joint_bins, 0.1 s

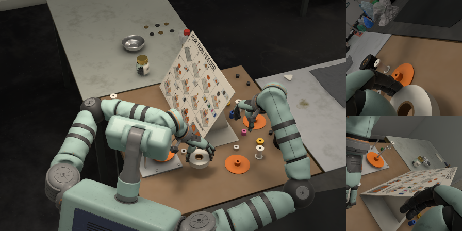R joints 110 77 -38 92 144 -110 28, 586 -218 236, 0 1 -100, 55 83 0, 54, tips 12 6 104, 18 72 106, 4 73 105. L joints 117 42 -68 107 99 -77 58, 526 -90 66, 0 0 -100, -51 86 0, 69, tips 12 1 105, 18 -81 106, 3 -81 105. Torso joints 42. Base. Camera -652 -495 1428, 67 29 -68, 39 -92 0

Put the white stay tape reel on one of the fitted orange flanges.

128 128 128 128 128 128 128 171 128 128 128 128 128 128 128 128 128 128 142 133 134 139 126 121 173 128 128 128 128 128 128 128 128 128 128 128 128 128
